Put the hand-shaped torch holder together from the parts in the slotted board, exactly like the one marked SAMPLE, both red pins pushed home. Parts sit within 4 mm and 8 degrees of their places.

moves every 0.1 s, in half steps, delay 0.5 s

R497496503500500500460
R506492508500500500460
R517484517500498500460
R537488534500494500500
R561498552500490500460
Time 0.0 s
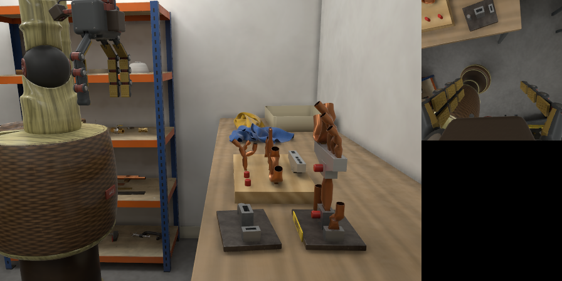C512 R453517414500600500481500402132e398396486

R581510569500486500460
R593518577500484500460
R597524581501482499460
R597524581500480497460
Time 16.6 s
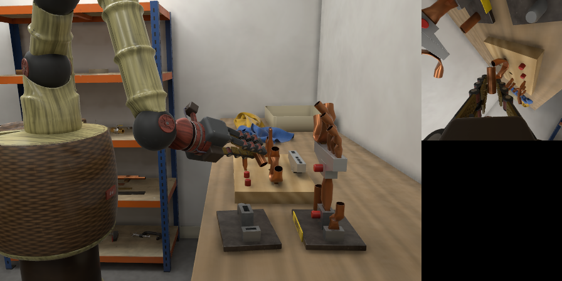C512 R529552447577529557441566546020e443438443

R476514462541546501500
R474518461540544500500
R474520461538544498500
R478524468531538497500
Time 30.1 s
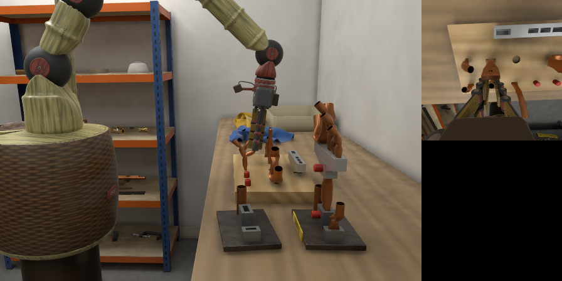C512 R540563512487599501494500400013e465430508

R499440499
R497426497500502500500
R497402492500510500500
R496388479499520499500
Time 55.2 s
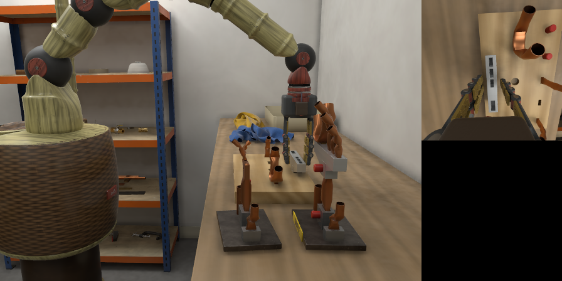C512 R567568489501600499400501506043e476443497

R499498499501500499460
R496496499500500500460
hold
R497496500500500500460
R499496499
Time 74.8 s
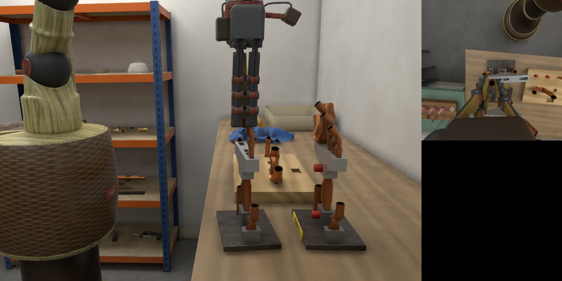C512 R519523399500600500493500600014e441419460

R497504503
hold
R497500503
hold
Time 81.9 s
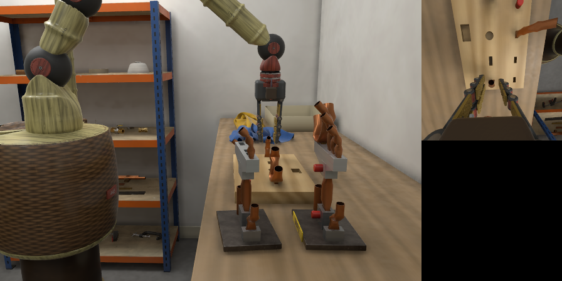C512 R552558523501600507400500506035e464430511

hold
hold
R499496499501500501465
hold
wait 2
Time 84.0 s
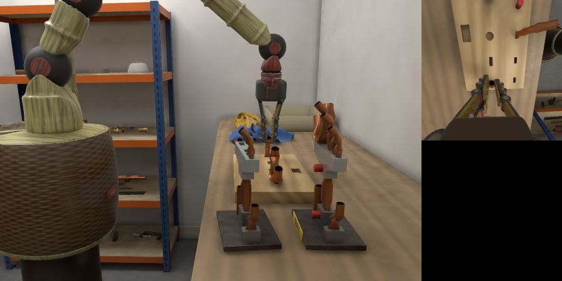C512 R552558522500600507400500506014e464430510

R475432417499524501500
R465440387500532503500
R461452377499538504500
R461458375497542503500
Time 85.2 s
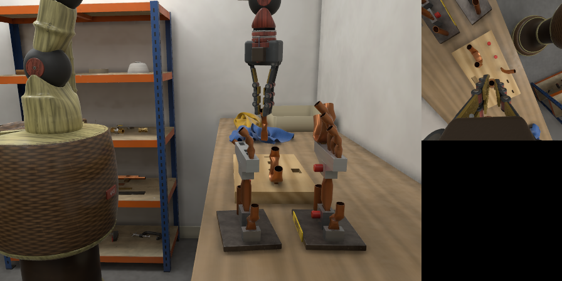C512 R539530481501600506414498551014e446414493

R462460373496548501500
R461460375496544501500
R462460376496540501500
R462476384496536501500
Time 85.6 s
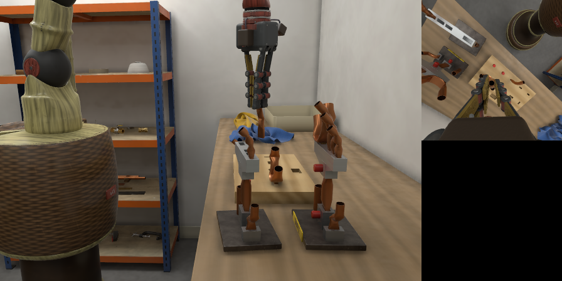C512 R531521454501600504439498580014e439410484

R468492398496530501500
R478514434497520500500
R488528469497510500500
R496522493497504500500
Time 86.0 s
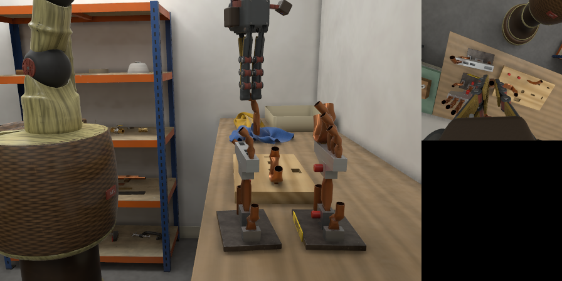C512 R523513427501600502470498595014e436410475

hold
hold
R497496503500500500500
hold
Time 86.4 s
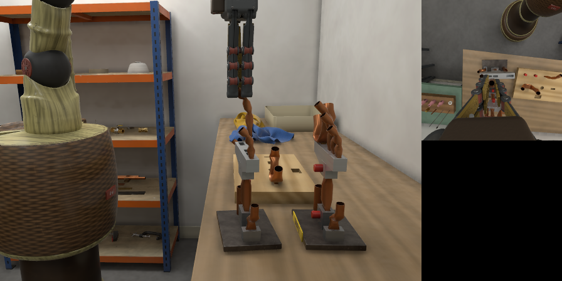C512 R517511406501600501492499600014e435413466

hold
hold
hold
hold
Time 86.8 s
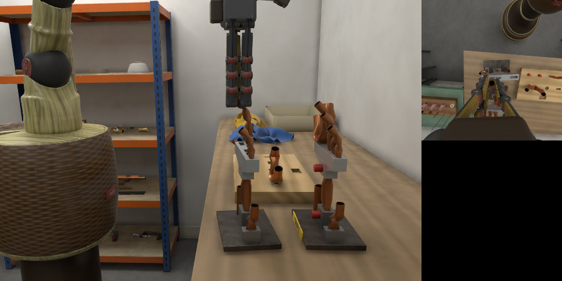C512 R517514405501600500493500600014e436413465

R497496503
R497500503
R499504504
R499506504
R500504503
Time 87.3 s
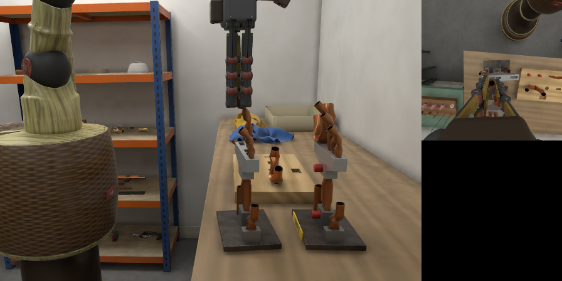C512 R517515405501600500494500600014e436414465

R500504503
R497502503
R497502503
R497502503
R497506503
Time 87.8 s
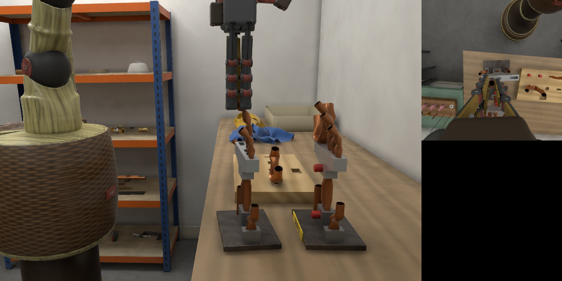C512 R517516405501600500494500600014e436414465

R497508503499500499500
R497508503
R497506503
R497506503500500497500
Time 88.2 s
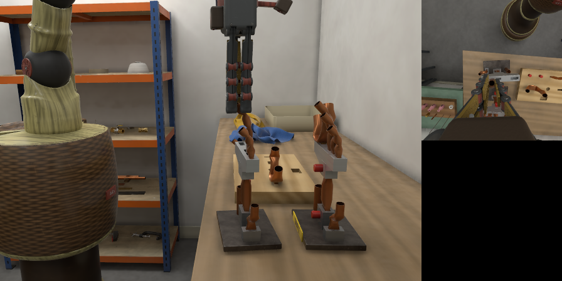C512 R517517405501600500494500600014e437414465

R499508501
R497506503
R499504504
R500500503
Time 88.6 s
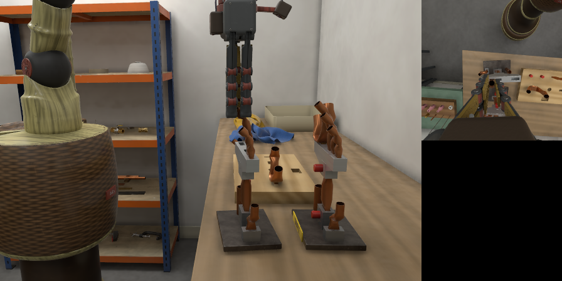C512 R517520405502600500494501600014e437414465

R499500501
hold
R497496503
hold
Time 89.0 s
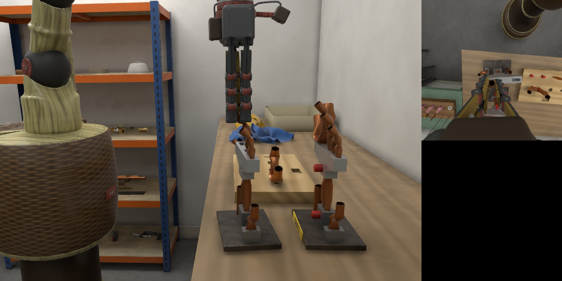C512 R517522405503600500494500600014e437415464

hold
hold
hold
hold
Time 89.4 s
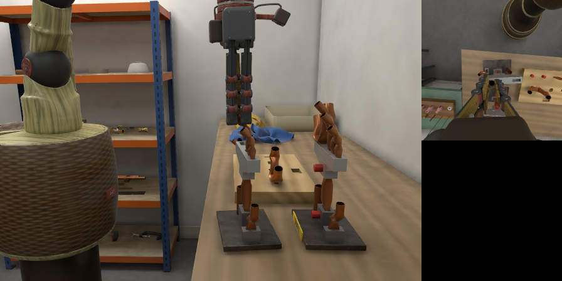C512 R517523405503600500494500600014e437415464

R497496503500500500510
R497496503500500500507
hold
hold
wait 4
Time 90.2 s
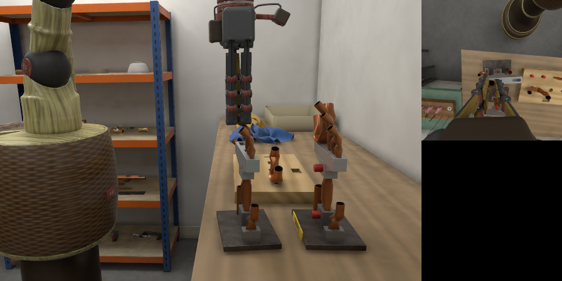C512 R517523405503600500494500600014e437415464

hold
hold
R499496504
R499496507
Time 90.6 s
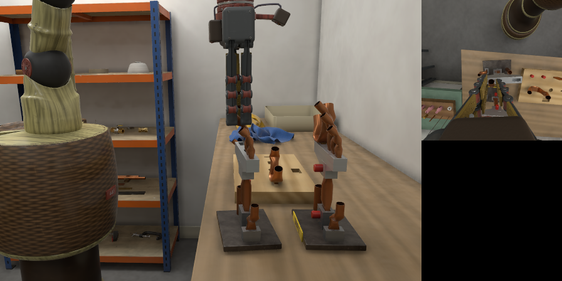C512 R517523405503600500494500600021e437415464

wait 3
R497472503500500500514
R497448509500494500500
R500442540499468499500
R501460576499440499500
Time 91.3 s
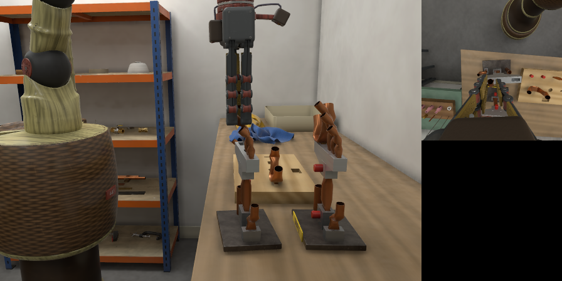C512 R517522405503600500494500600021e437415465

R504490599497422500500
R504518605497414500500
R504534599499412499500
R502534589499412499500
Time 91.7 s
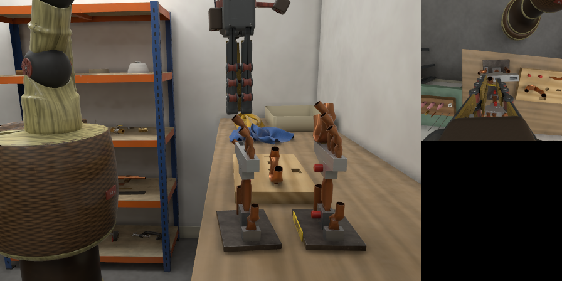C512 R517516406503600500489501599024e435413466

R501532585499410499500
R502530583499410499500
R502528583497410497500
R501528582496410499500
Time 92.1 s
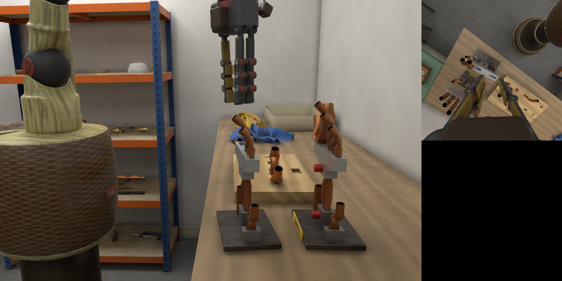C512 R518516427504600499436503577035e432408476

R501528582497412500500
R504530582497412500500
R502532583496410499500
R502530583496410499500
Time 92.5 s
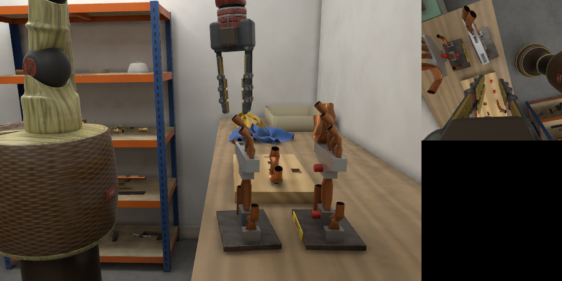C512 R519524445505600499402505521035e430407483

R501530588496412499500
R502534592496412499500
R501540596497416500500
R502542592499424499500
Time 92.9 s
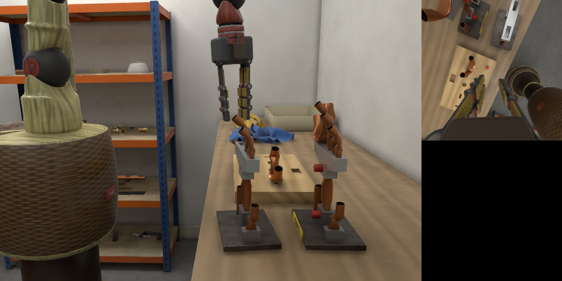C512 R520531463506600499410505456035e430407489

R502538569499444499500
R499530541499464499500
R497516517501482499500
hold
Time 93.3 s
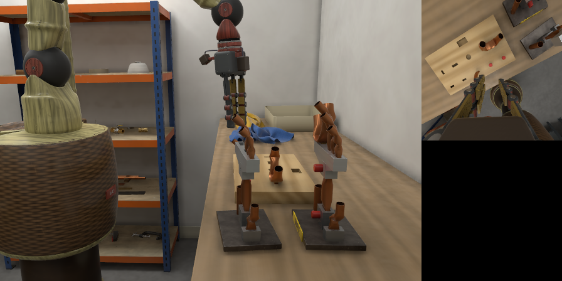C512 R521538482507600498457502410035e432407496

hold
hold
hold
hold
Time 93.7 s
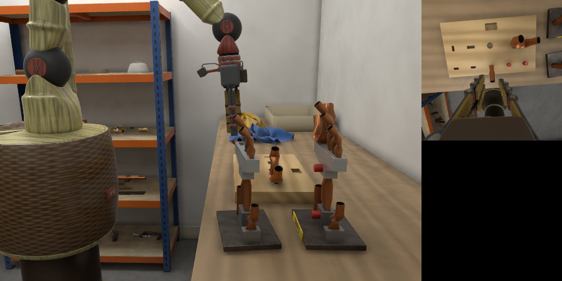C512 R522547496508600499493499400035e436410501

R497498497
R499498496
hold
R497496497
hold
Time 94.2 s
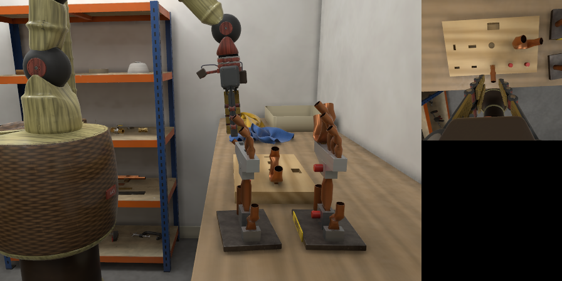C512 R522547496508600500493500400035e436410501

hold
R497504497
R499512496
R497520494
R499524496
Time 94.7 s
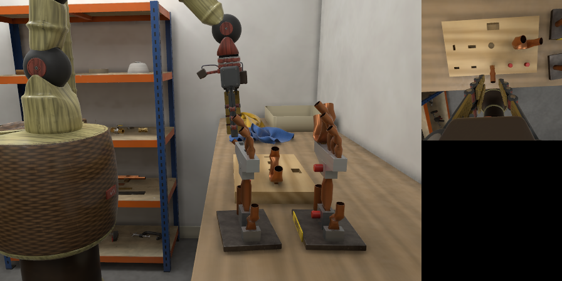C512 R522547495508600500493500400035e436410501

R497522497
R497514497
R497506497
hold
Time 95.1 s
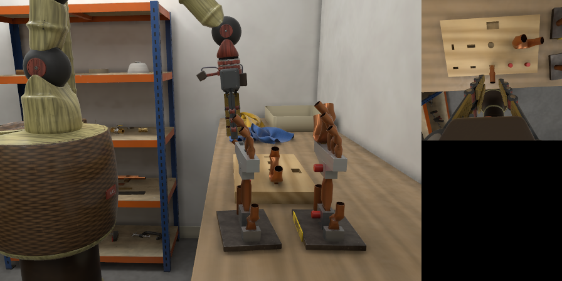C512 R522549495508600500493500400035e437411500

hold
hold
R497496500500500500465
hold
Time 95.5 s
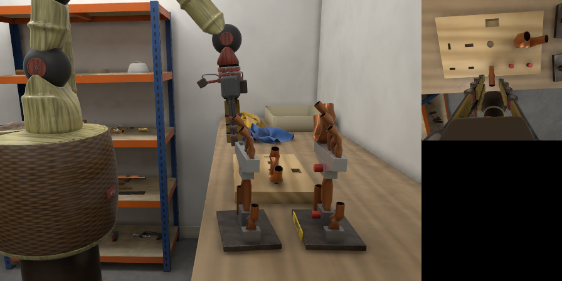C512 R522554495508600500493500400035e439413500

hold
hold
hold
hold
hold
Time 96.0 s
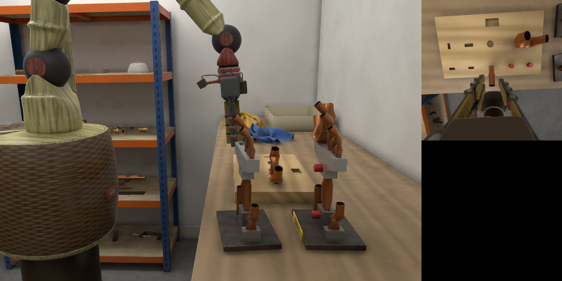C512 R522554495508600500493500400035e440413500

hold
hold
hold
hold
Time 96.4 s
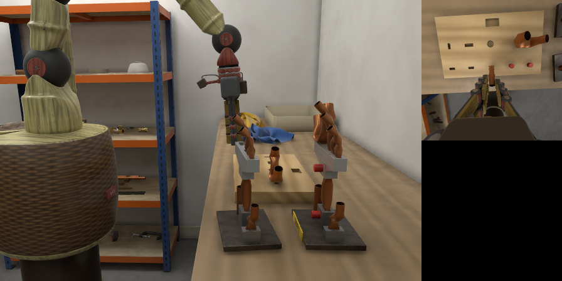C512 R522554495508600500493500400014e440413500

hold
R497482497
R497464497
R499442499
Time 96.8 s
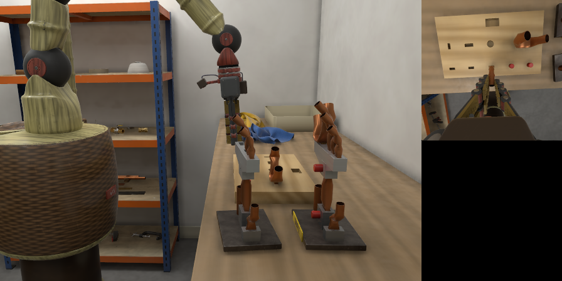C512 R522554495508600500493500400013e440413500

R497426494
R497410469
R492406439501498501500
R492414408500496503500
R490430387499494504500
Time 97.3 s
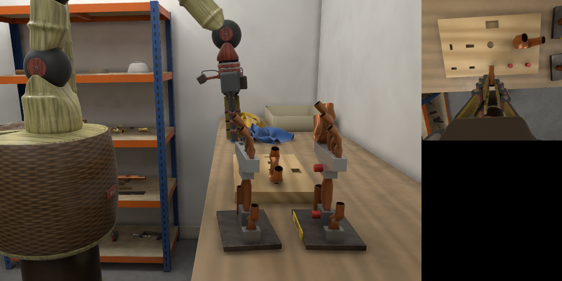C512 R521549495508600500493500400013e438412500

R490440376499494504500
R489444374499494504500
R488446376499494504500
R486444377499494504500
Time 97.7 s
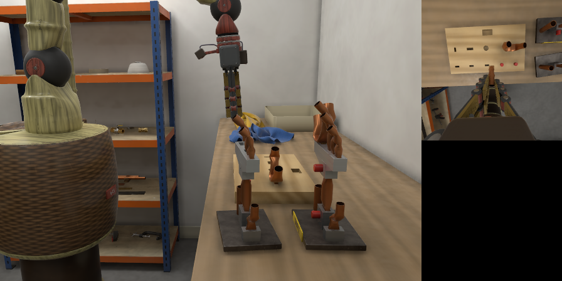C512 R521531486508600500494501400013e429406499

R488444376499494504500
R489446374497494503500
R489448374497494503500
R486452377499494504500
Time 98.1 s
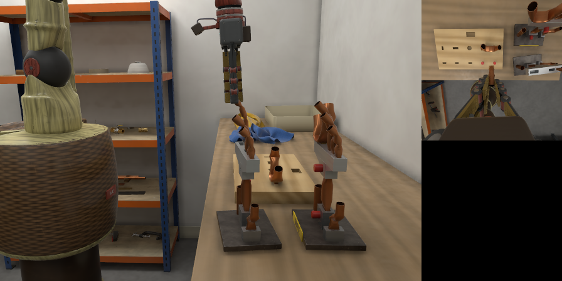C512 R519519461505600501499501400013e426404491

R489480388
R491512407499496501500
R494534443
R496536479
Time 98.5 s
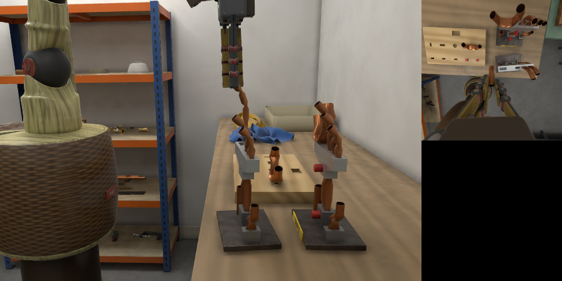C512 R517507435503600501503501400013e427404482

R497524500
hold
hold
hold
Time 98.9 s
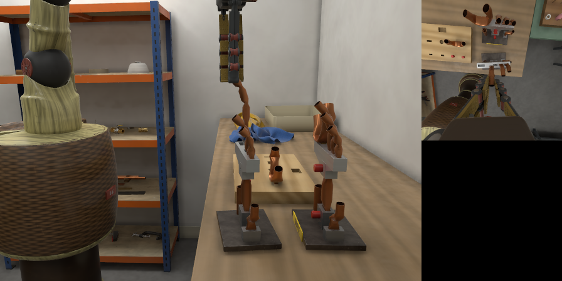C512 R515505412501600502507502400013e431408471

hold
hold
R499496504
R497496506
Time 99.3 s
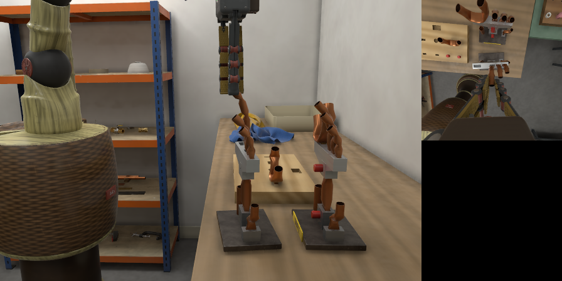C512 R515510411501600501507501400013e432410470

hold
hold
hold
hold
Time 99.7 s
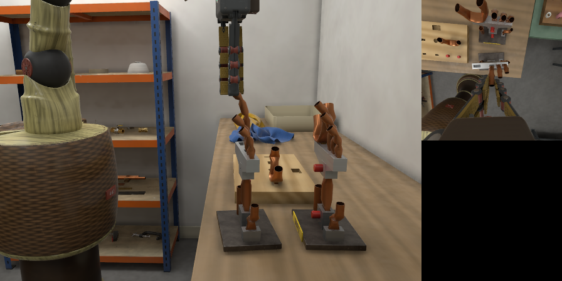C512 R515510411501600501507501400013e433410469

hold
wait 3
R499498501
R499502501
R499506501
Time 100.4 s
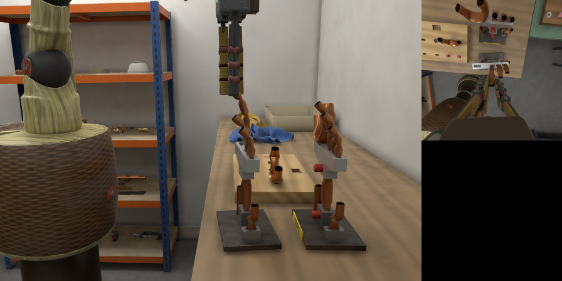C512 R515510411501600501507501400013e432410470

R499506501
R499502501
R497502503
R497502503
R497504503
R497504503
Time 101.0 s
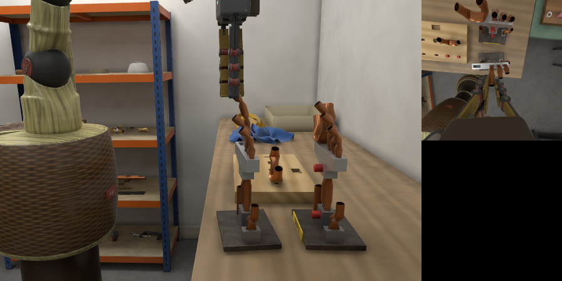C512 R515511411501600501507501400013e433410469

R497506503
R500506503499500499500
R500506503
R497506503
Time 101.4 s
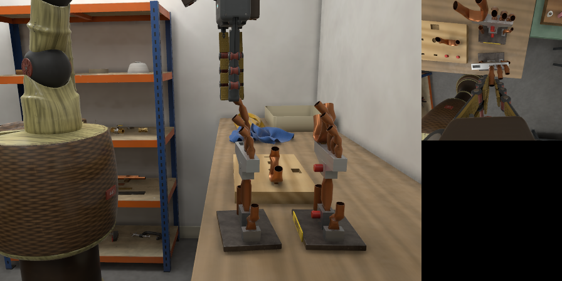C512 R515513411501600501507501400013e433411469

R497506503
R497506503500500497500
R500504503
R499502501
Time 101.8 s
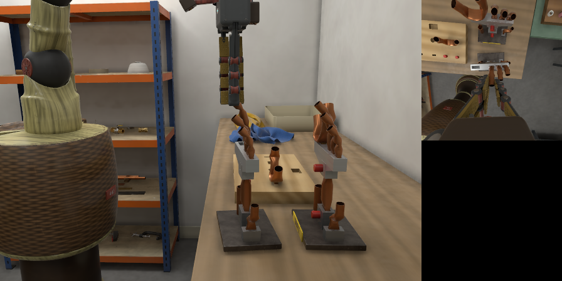C512 R515515411502600500507500400013e433411469

R497502503
hold
R497496503
hold
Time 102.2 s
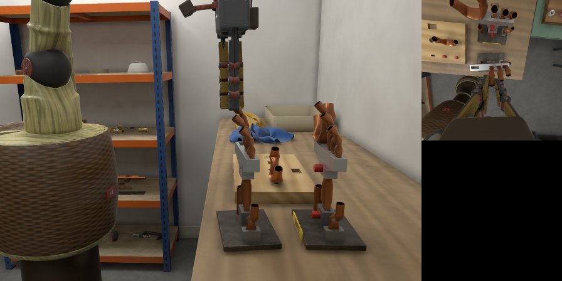C512 R515517411503600500507500400013e434411469

hold
hold
hold
hold
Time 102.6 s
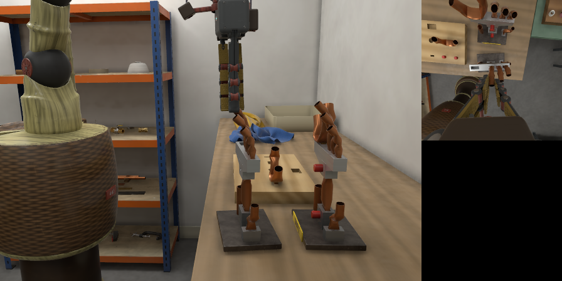C512 R515518411503600500507500400013e434412468

R499496504500500500510
R499496504500500500507
hold
hold
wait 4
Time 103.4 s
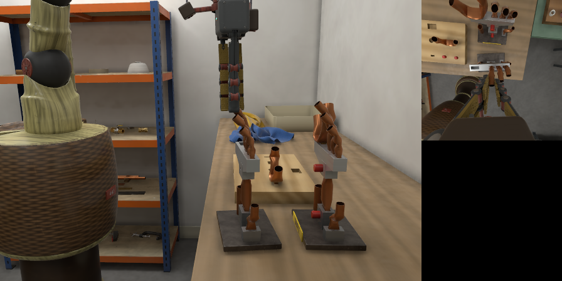C512 R515518411503600501507500400016e434412468

hold
R497496503
hold
hold
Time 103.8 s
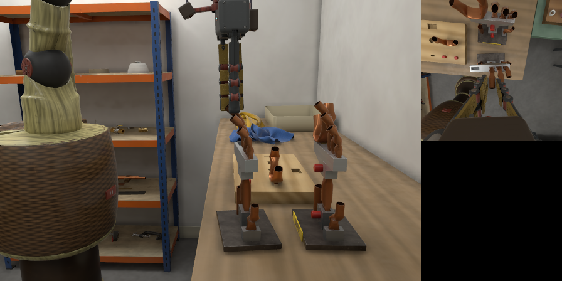C512 R515518411503600501507500400020e434412468

R497472503500500500531
R501452507500498500500
R516460532499484499500
R533494563499466501500
R545538583499450501500
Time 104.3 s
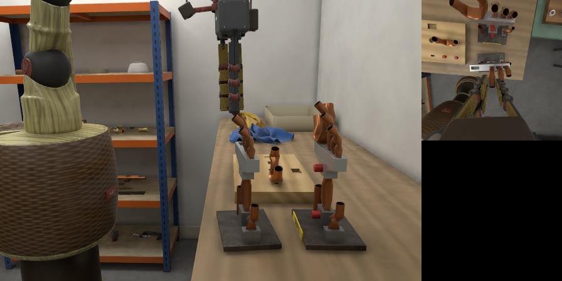C512 R515518411503600501507500400020e434412468

R550570589497438500500
R550588589499430499500
R548588589499426499500
R546588587499424499500
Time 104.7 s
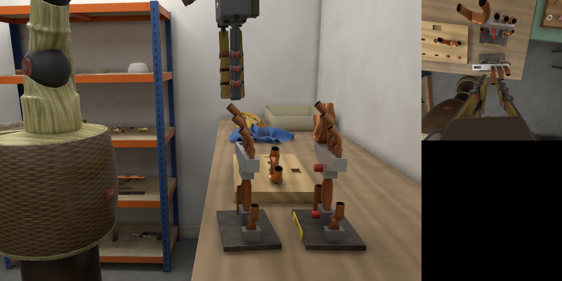C512 R516511413503600501512500401024e432410471

R548588589499424499500
R549590590500426497500
R548590589500430497500
R543584579499440499500
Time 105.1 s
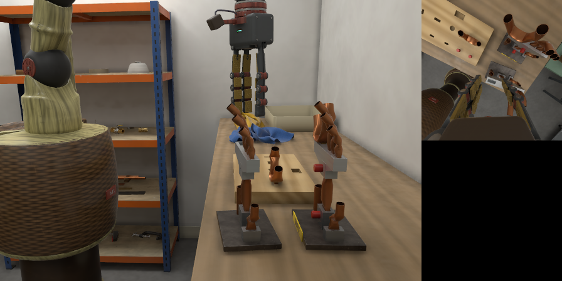C512 R527524431502600500552499415051e440413476

R536574566500452497500
R524558546501468499500
R510542527501482499500
R504520510500492497500
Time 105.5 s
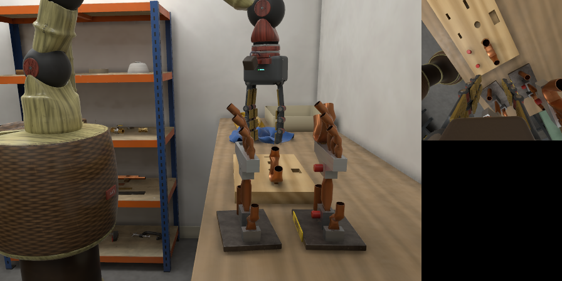C512 R538544450502600499590498456051e451421481

hold
R499496499501500499500
hold
hold
